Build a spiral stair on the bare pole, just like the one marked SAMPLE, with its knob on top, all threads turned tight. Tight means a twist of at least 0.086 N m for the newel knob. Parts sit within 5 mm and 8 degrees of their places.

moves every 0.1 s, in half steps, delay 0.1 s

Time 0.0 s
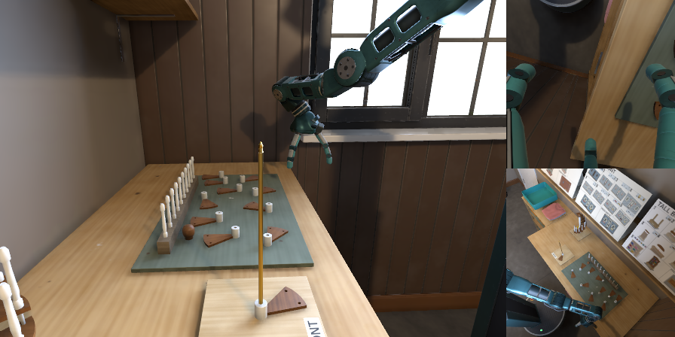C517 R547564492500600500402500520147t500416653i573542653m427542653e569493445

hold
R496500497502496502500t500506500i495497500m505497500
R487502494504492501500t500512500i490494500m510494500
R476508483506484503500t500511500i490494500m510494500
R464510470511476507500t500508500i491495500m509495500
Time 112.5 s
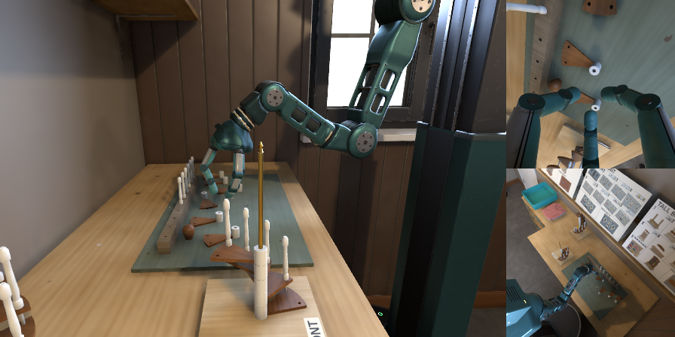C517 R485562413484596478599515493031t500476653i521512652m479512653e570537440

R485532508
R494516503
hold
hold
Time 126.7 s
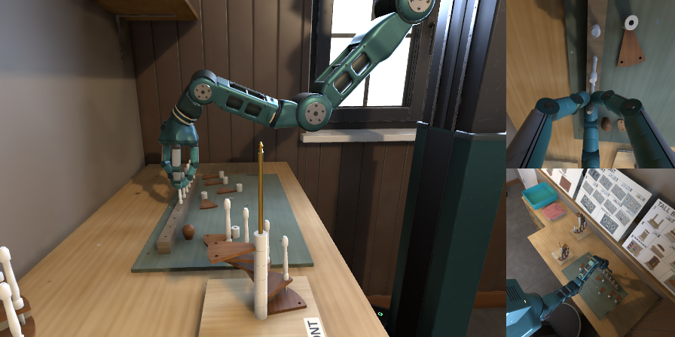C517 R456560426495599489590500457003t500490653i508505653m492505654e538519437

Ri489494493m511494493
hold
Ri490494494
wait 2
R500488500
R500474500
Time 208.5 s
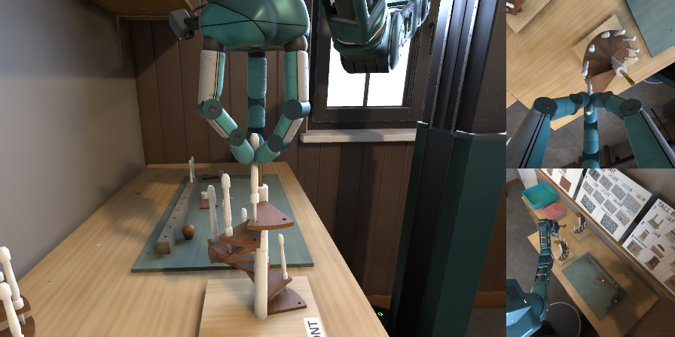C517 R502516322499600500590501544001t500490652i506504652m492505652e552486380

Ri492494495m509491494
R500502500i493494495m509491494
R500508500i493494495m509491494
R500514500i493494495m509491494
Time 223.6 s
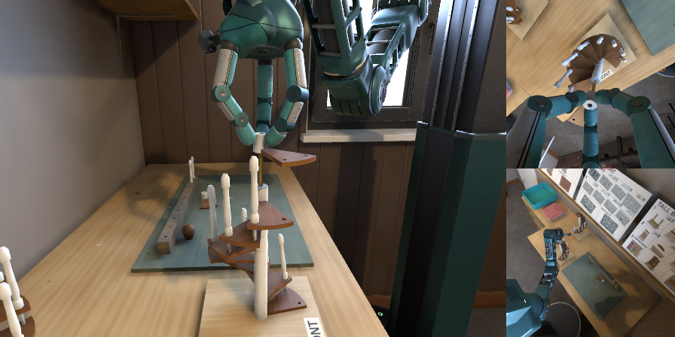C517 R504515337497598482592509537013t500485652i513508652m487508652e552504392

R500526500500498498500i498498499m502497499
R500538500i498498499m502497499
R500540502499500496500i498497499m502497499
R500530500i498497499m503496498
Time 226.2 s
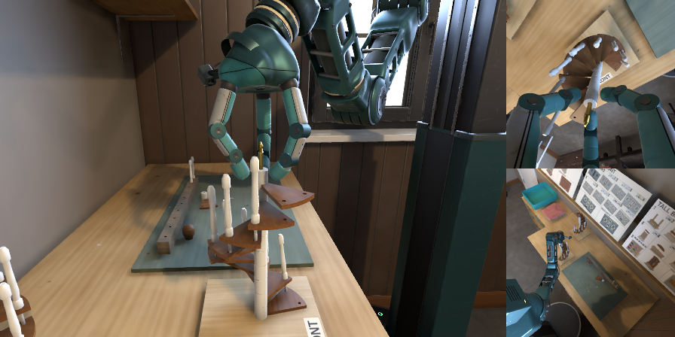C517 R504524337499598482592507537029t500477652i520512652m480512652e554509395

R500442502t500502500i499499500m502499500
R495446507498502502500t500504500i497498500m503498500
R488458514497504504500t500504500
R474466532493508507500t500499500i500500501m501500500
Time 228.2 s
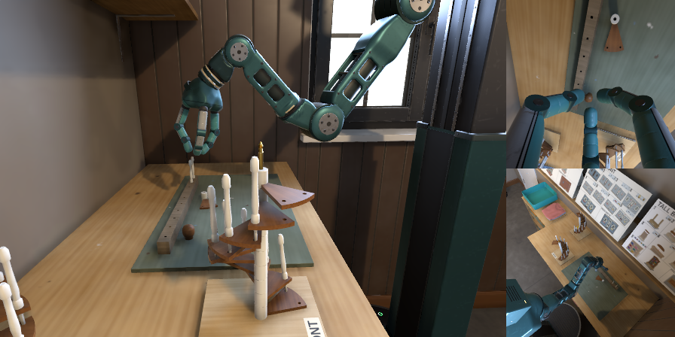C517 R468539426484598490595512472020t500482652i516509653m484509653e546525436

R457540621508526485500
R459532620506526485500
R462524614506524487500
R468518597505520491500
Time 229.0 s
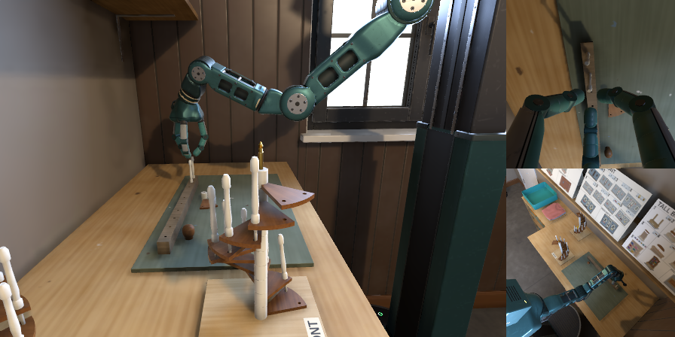C517 R455551467500600499584499445020t500482652i516509653m484509653e533514453

hold
hold
hold
R500508498
R500518498
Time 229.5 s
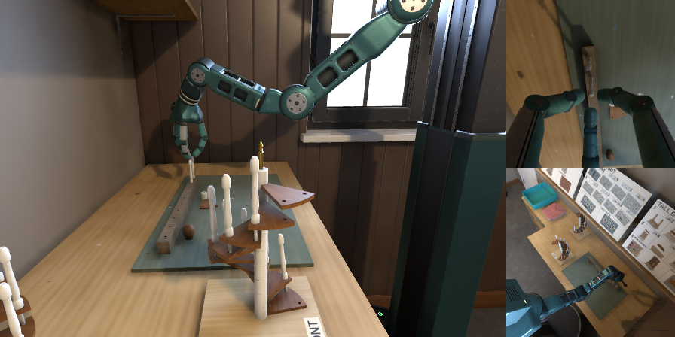C517 R455551468500600500583500445020t500482652i516509653m484509653e532514453

R502530500
R502536500
R500532500
R500522500
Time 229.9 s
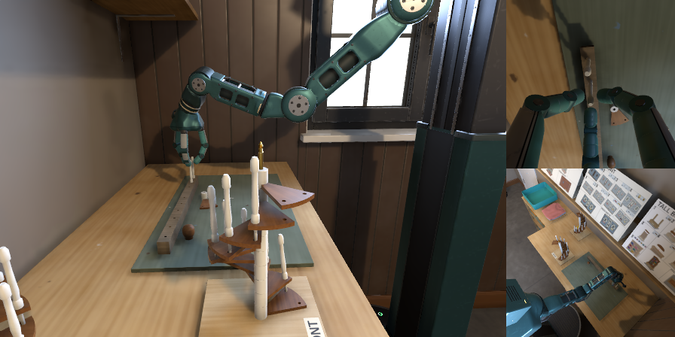C517 R455557468500600500583500445020t500482652i516509653m484509653e534515453

R500512500
hold
hold
Rt500502500i497498500m503499500
Rt500505500i495497500m504497500
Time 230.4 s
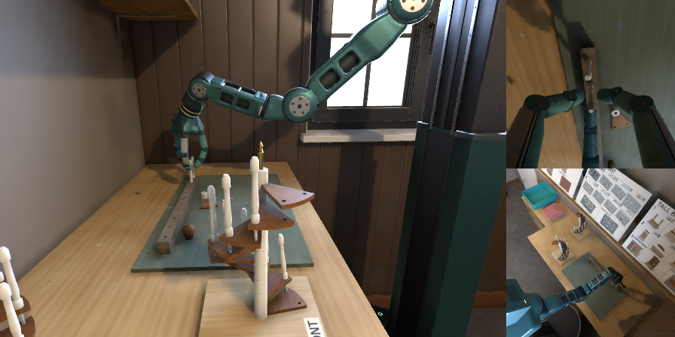C517 R455560468500600500583500445020t500482652i516509653m484509653e534516453

hold
Rt500505500i495497500m505497500
Rt500505500i495497500m505497500
Rt500505500i495497500m505497500
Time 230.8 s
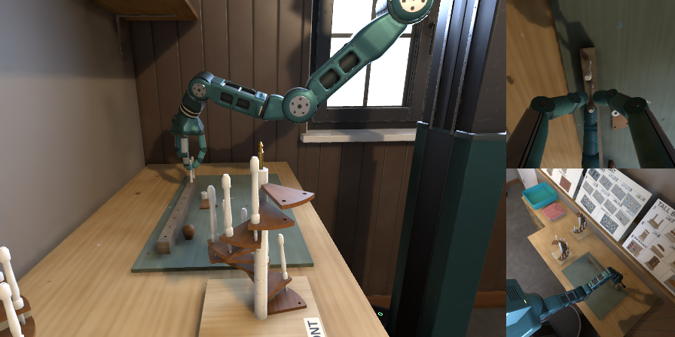C517 R455560468500600500583500445007t500488652i510506653m489506653e534516453

Rt500505500i495497500m505497500
Rt500502499i496498498m504498498
Rt500505496i492495494m508495494
Rt500508494i488493491m512493491
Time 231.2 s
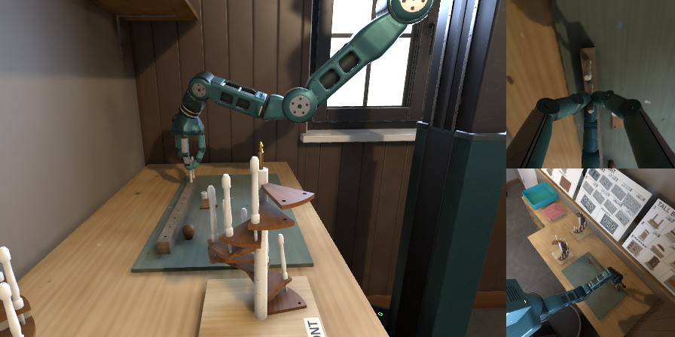C517 R455560468500600500583500445003t500490653i508505654m491505654e534516453

hold
Rt500507496i489494493m511494493
Rt500507497
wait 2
R500486500
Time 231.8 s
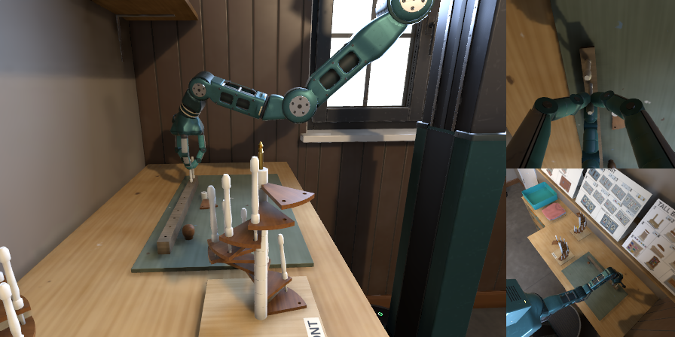C517 R455560468500600500583500445001t500491652i507504652m492505652e534516453

R500472500
R500460500
R499458496
R500468484502498500500
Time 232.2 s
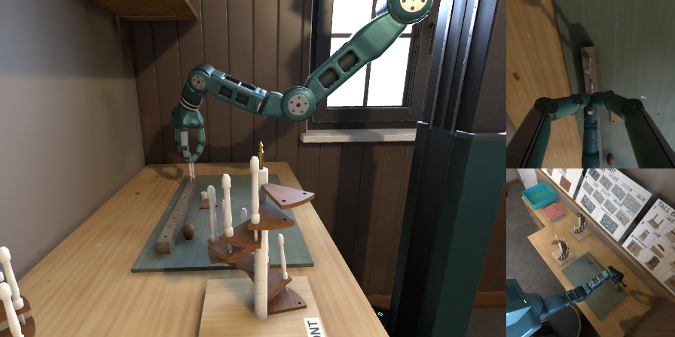C517 R455554468500600500583500445001t500491652i507504652m492505652e533515453

R502480466502496500500
R504486437502492500500
R507486412502490500500
R507480386502488500500
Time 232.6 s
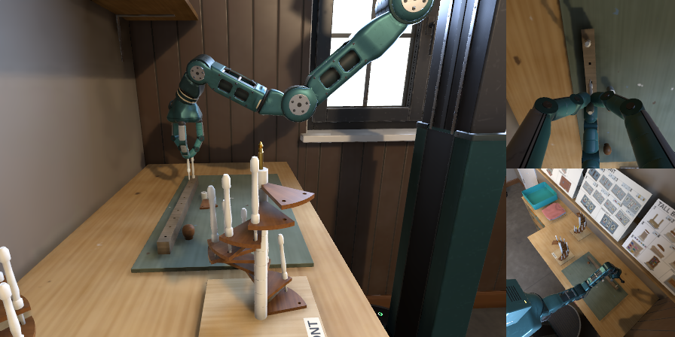C517 R455549458500600501586501448001t500491652i507504652m492505652e533514449

R511472367502488498500
R512464355504490498500
R513460353504492498500
R514454355502494498500
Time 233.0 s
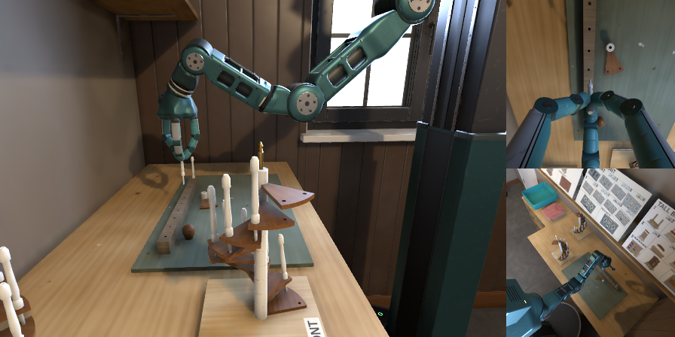C517 R457544433500600503589501455001t500491652i507504652m492505652e532513435

R516448359502496498500
R518440361502500498500
R522436362501502496500
R527430365502502498500
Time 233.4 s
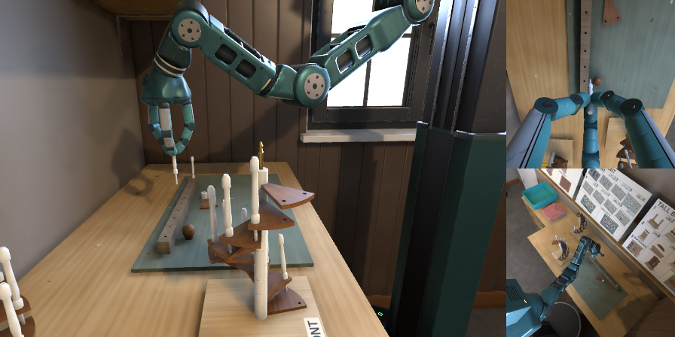C517 R461531399502600505590501457001t500491652i507504652m492505652e530503417

R534428371502502498500
R544428373
R555430376
R565436379
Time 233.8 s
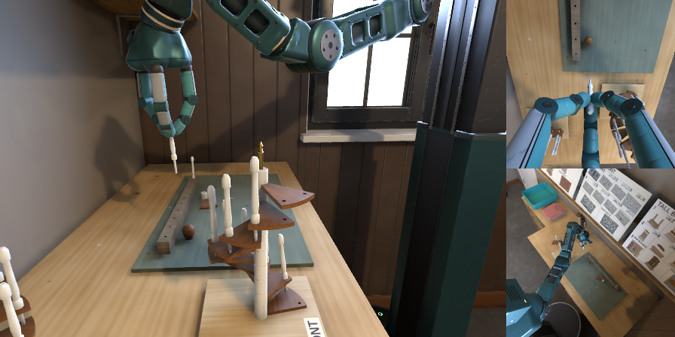C517 R468518374503600506590500456001t500491652i507504652m492505652e531485399

R574444384498498500500
R580458389496494502500
R589470394494492501500
R594484401494490499500
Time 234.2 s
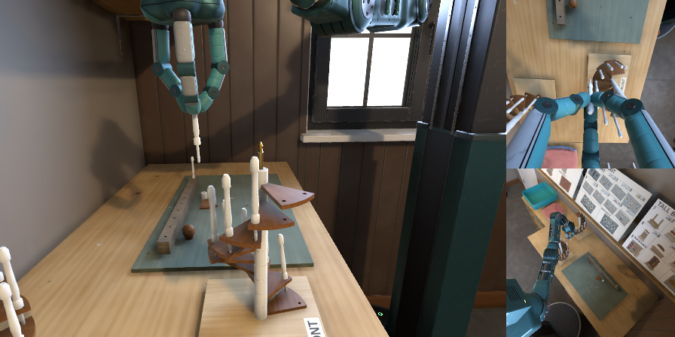C517 R483506348502600505591500458001t500491652i507504652m492505652e539470385

R595494407494490499500
R585506422494490499500
R569512443494490499500
R548518464496492499500
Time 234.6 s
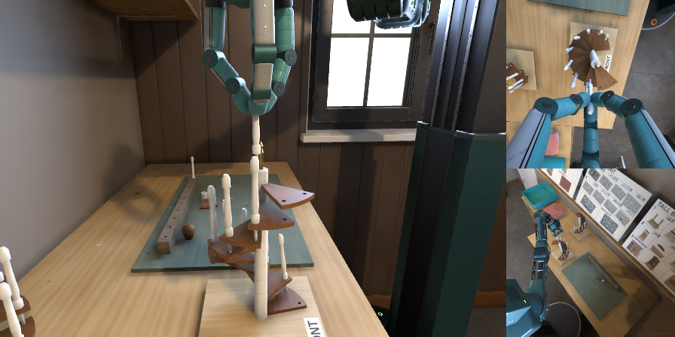C517 R505505327502600501594498465001t500491652i507504652m492505652e551466375

R527516478i490494494m510493494
R511510493498498500500
hold
hold
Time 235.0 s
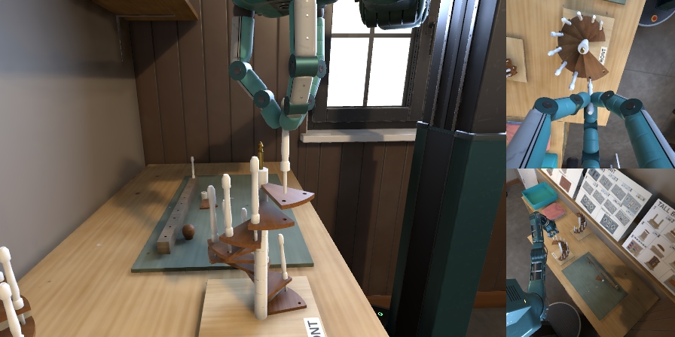C517 R510508322502600499595498468001t500491652i507504652m492505652e555469373

R500498500
Rm510493494
R500500500m510493494
R500506500m510493494
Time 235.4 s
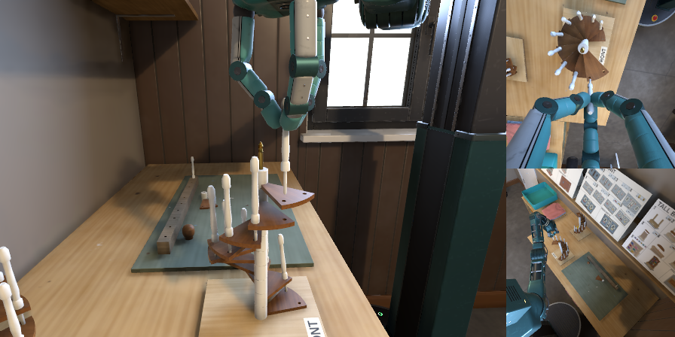C517 R510508322502600499595497468001t500491652i507504652m492505652e555469373

R500510502500500502500m510493494
R500514502m510493494
R500512500m510493494
R500508500m510493494
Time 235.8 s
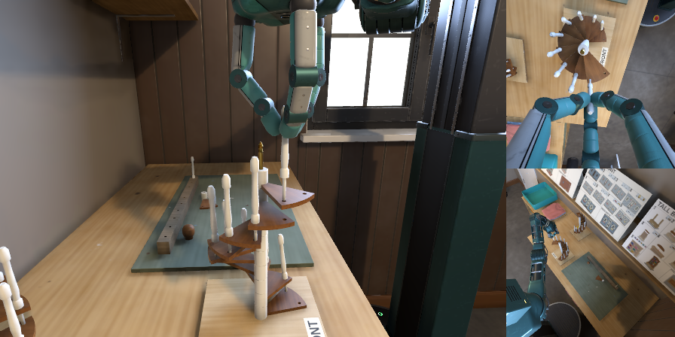C517 R510510323501600499595498468001t500491652i507504652m492505652e556471373

Rm510493493
Rm510492493
Rm510492494
Rm510493494
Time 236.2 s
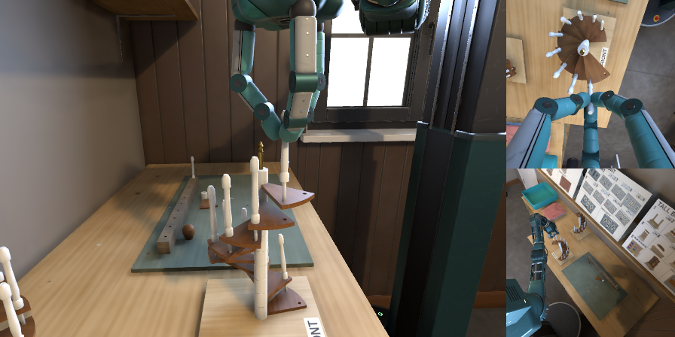C517 R510511323502600499595498468001t500491652i507504652m492505652e556472373

R502504500m510493494
R502512502m510492493
R502516502m510492493
R500516502m510492494
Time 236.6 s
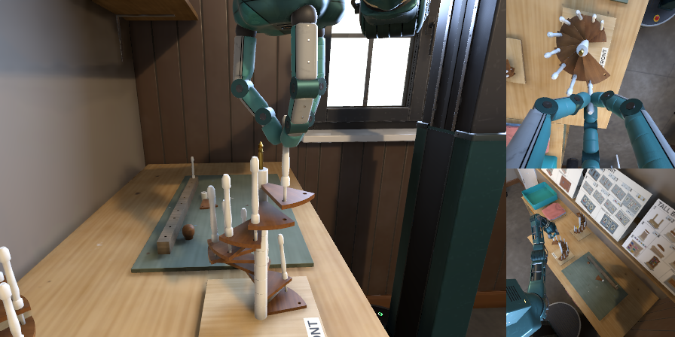C517 R510512323502600499595498468001t500491652i507504652m492505652e556473374

R500514500m510492494
Rt500508496m510492494
Rm510492493
Rm510492493
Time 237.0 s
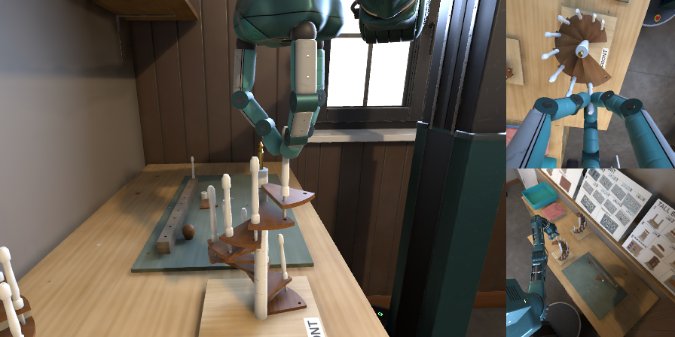C517 R510514323502600499595498468001t500491652i507504652m492505652e556474374

Rm510492493
R500500502m510492494
R502504500m510492494
R502508500m510492493
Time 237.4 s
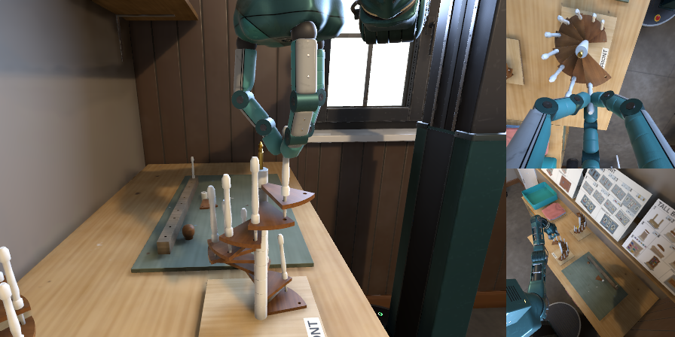C517 R510515323501600499595498468001t500491652i507504652m492505652e556475374

R500510500m510492493
R500508500m510492493
Rm510492493
Rm510492493
